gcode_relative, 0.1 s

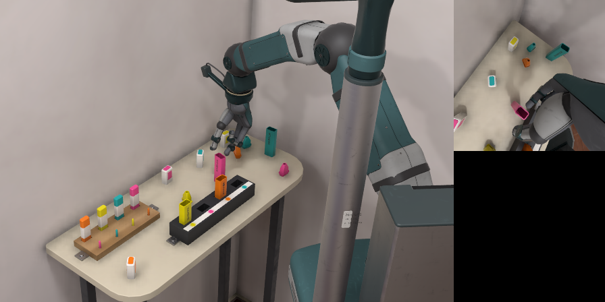R 551 293 104, -33 50 -80, 45 -66 -60, 23, tips 15 20 125, 15 73 126, 7 44 74. Base. Camera -905 455 1083, 82 -10 -56, -10 -99 3

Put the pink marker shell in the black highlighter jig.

G91 G1 X-0.2 Y0.4 Z-8.5
